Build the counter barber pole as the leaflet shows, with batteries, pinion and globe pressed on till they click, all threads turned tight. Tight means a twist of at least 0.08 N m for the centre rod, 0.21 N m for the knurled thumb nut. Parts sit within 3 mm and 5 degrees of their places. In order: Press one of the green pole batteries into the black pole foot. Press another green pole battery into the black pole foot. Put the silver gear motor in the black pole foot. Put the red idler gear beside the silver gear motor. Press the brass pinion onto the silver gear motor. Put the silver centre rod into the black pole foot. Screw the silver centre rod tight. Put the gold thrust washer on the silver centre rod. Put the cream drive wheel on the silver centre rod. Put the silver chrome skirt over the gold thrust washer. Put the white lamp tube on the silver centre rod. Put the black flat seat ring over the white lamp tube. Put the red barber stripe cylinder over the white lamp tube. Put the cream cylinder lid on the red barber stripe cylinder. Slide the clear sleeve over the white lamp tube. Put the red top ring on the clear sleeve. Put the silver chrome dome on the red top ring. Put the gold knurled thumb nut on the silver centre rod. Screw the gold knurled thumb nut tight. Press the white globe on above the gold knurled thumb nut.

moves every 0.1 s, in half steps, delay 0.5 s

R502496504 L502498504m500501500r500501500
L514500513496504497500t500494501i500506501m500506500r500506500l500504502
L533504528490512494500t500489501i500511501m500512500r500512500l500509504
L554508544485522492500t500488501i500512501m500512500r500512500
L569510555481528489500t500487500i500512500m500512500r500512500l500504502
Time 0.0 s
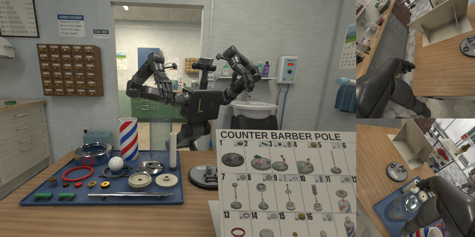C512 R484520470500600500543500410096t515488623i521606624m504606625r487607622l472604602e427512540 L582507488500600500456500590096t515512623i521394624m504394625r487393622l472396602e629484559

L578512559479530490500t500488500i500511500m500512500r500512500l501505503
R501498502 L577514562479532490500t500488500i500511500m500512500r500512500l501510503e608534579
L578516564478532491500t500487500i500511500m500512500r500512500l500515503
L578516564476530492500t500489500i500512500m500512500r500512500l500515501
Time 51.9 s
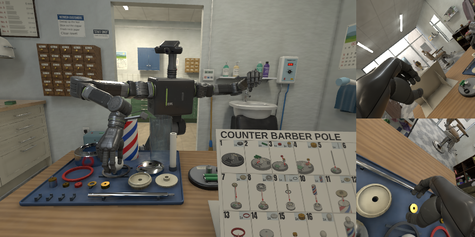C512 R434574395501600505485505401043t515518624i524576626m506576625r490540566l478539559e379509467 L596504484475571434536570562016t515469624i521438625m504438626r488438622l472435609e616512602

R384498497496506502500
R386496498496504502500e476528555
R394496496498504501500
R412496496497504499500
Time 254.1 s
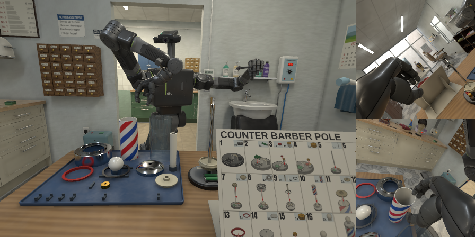C512 R455522454470595490424482563043t515518625i523576625m506576625r490540566l479539560e424451459 L596489484475571434536570562016t515469624i521438625m504438626r488438622l472435609e616502600

R455500505511568495500e400568511
R455500505510568493500e393582519
R453500504510568493500e391592529
R454500506508568494500e395596541
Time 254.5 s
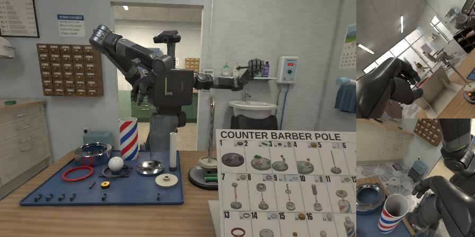C512 R447522456470595511460478589043t515518625i523576625m506576625r490540566l479539560e412456459 L596489484475571434536570562016t515469624i521438625m504438626r488438622l472435609e616502600

R453500509508568494500e398596555
R453500509507570492500
R453498509504568491500
R455500509504568491500
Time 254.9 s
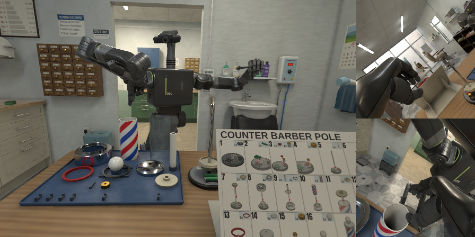C512 R439522458484595527501473596043t515518625i523576625m506576625r490540566l479539560e392470462 L595489484475571435536570562016t515469624i521438625m504438626r488438622l472435609e616502600

R455500509502568490500
R453502509502570490500
R448508509502570490500
R445514506502568490500
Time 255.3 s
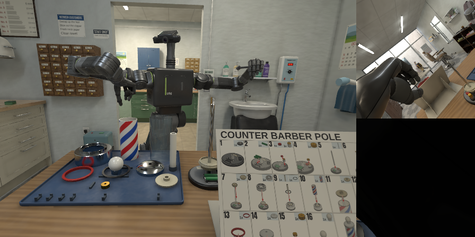C512 R431522460503594534541468585043t515518625i523576625m506576625r490540566l479539560e374487474 L595489484475571434536570562016t515469624i521438625m504438626r488438622l472435609e616502600

R437526503499568489500e478586610
R429538498497568490500e483564616
R422556493498564492500e487540615
R417568487497556495500e493524600
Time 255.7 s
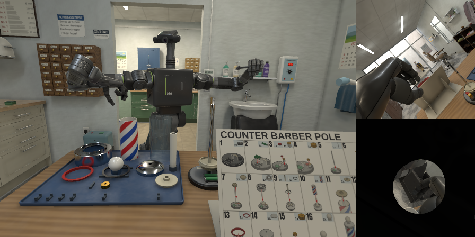C512 R423523461524593529573463558043t515518625i523576625m506576625r490540566l479539560e363506492 L595489484475571434536570562016t515469624i521438625m504438626r488438622l472435609e616502600

R415578479495544496500e499520572
R417582475496534497500e504520543
R424588470499522498500e505516513
R425590469499516498500
